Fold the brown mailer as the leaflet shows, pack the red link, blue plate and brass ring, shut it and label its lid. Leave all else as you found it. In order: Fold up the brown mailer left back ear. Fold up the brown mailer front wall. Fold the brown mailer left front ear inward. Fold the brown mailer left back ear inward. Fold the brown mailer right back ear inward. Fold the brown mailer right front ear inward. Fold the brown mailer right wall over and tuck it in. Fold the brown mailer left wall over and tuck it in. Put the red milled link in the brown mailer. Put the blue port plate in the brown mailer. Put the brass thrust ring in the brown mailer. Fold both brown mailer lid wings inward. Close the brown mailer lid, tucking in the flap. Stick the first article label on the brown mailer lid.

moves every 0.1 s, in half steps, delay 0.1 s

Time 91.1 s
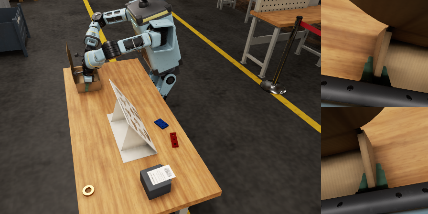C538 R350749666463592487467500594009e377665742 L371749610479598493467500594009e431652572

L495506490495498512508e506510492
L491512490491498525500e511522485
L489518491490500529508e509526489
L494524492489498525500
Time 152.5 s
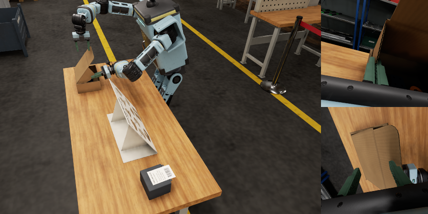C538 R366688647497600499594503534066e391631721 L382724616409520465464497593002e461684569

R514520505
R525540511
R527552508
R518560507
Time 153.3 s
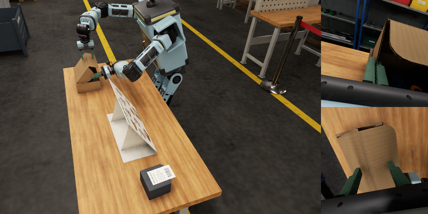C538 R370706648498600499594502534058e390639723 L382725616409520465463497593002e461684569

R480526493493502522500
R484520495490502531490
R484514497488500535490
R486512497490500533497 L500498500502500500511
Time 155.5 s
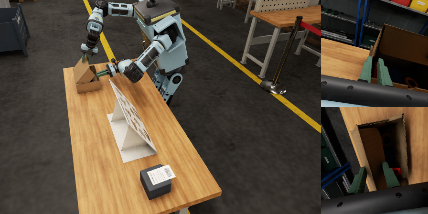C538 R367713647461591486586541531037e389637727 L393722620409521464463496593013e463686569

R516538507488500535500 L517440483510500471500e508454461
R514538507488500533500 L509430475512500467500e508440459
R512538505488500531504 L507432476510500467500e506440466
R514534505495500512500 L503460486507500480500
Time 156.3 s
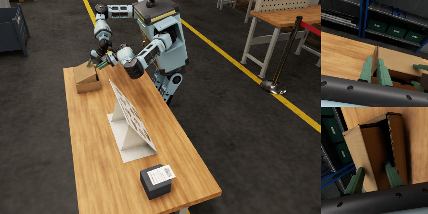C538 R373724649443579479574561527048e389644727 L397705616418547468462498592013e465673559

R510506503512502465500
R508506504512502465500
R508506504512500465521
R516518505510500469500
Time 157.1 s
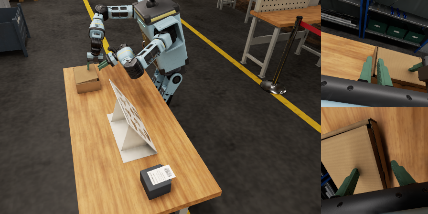C538 R378730651481598493592520533074e389645726 L397705616418547467462498592013e465673560

R504524502502500496500
R502516502
R502502502500500498503
R500476502
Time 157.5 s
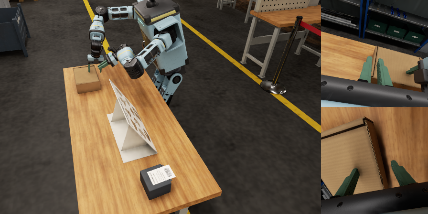C538 R379734651483598494593518533074e389648725 L397705616418547467462498592013e465673560

R498448500
R498432498
R500440500
R500464500
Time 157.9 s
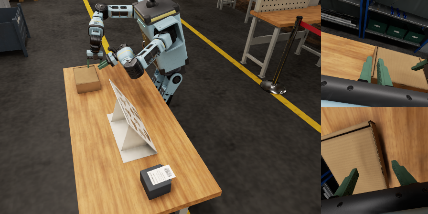C538 R379723651484598494593517533077e389643727 L397705616418547467462498592013e465673560

R500488500
hold
hold
R484494535500498500487 L490470471486506499500
R468490568500498500476 L478440439470514498503
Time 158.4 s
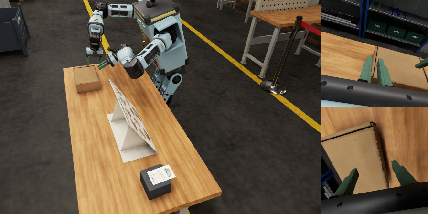C538 R379720651484599494593517533077e389641728 L397705616418547467462498592013e465673560

R463486582e496482576 L472428432466516498500e533428454
R465488582500500500487 L474430431466514498500e538432460
R465486580500498500500 L474430429466514498500e544438463
R465486580500498500489 L474430429466516498500e550442467
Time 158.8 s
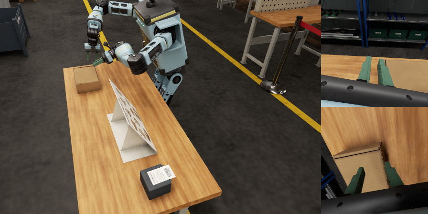C538 R372717668484598494592518534041e388638744 L392691601415540466472521594016e472660551

R465490582 L476436427466516498500
R466486574 L478436425466516498503
R481494545502498500500 L483446423468514498500
R493500514 L489454418468514498500
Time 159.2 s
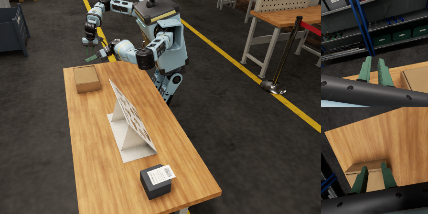C538 R364714685484598493592518535030e391636760 L387676585411533467484545588016e484649544

R500500500 L495464412466516498500e573480480
L501470408466516498504e575484484
L506478405466516498500e575494488
L508486405466516500500e572500492
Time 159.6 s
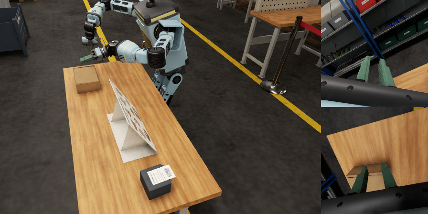C538 R363714687484598494592517536030e391636762 L385668566408526470495566575020e499644540

L512492401466516500500
L514494397466516498503
L516498399466514498500
L514494399466514498500
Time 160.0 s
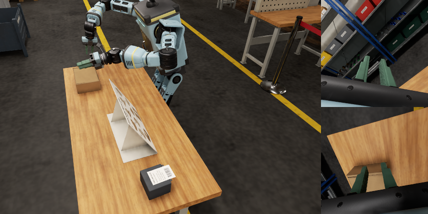C538 R363714687484598494592517536030e391636762 L388666544405520475504584555023e514645539

L514494401466516498500
L514494399466516498500
L516496399466516498500
L514494401468516498503
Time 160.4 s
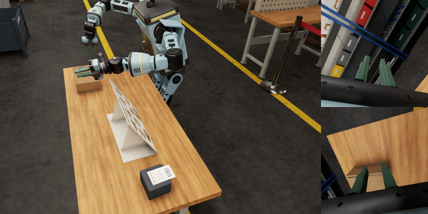C538 R363714687484598494592517536030e391636762 L391665525403516481509594533023e521645539

L514494399466516498500
L513494407468514500500e474508498
L509500443482508499500e484514499
Le496508500
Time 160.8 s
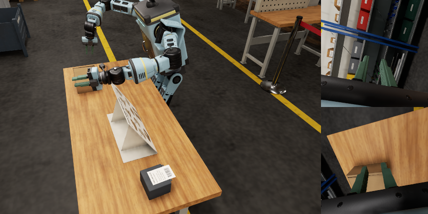C538 R363714687484598494592518536030e391636762 L395663500401514490513599504026e518645539

L500494500
hold
L500502500
L500502500500500500500
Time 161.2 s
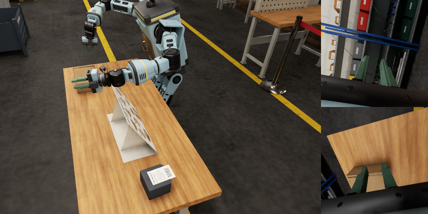C538 R363714687484598494592517536030e391636762 L395663498401514491514599501026e517646539

R498498498
hold
hold
hold
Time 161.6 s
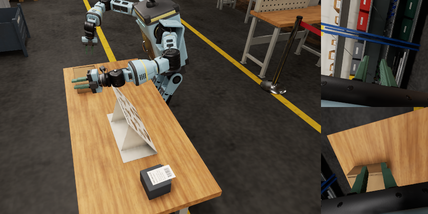C538 R363714687484598494592517536030e391636762 L395663498401514491514599501026e517646539

B500501501
B500504503
B499509506
B498513510
B497518513
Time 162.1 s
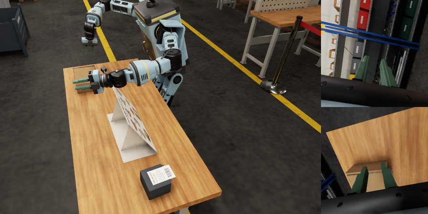C538 R363714683484598493591517537030e391636759 L398663494402514489514599501026e519646537

B497522516
B497525519
B496528522
B496531524
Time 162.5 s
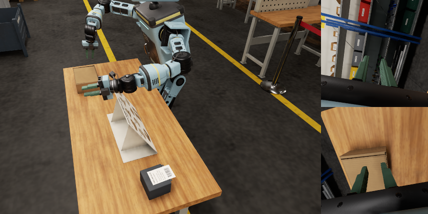C538 R369714667484598493589517542030e392636745 L414663480402514484514599502026e531646530

B495533525
B495535526
B495536527
B495537528
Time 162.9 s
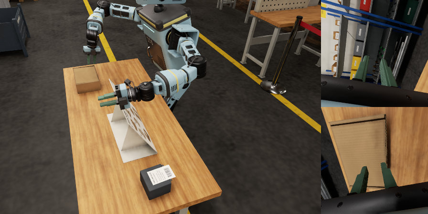C538 R378714643485598492586517549030e394636724 L437663461404514477513599503026e550646520

B495537528
B495536527
B495535526
B495534526
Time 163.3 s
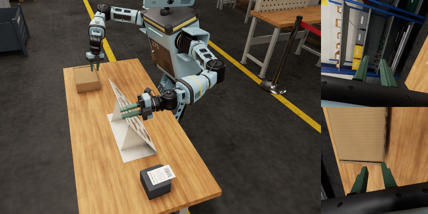C538 R390714618485598490581517556030e399636700 L464664441406514469513599505026e571646510

B495532524
B496528522
B496525519
B497522517
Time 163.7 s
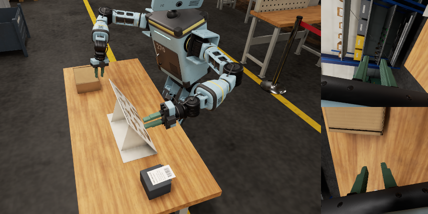C538 R401714598486598489577517561030e405636680 L489664427409514462513599506026e591646504

B498518514
B498514511
B499510507
B500506504
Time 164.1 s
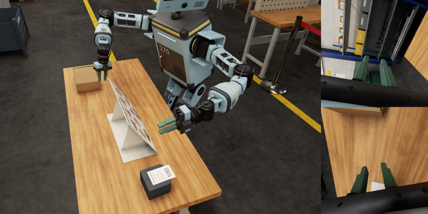C538 R408714588487598489575517564030e409636669 L502664421410514458512599506026e603646501

hold
hold
hold
hold
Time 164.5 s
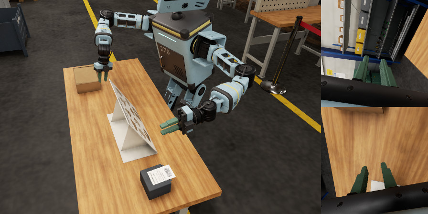C538 R409714587487598489574517565030e410636667 L503663420410514458513599506026e605646500

hold
hold
hold
hold
L514538507
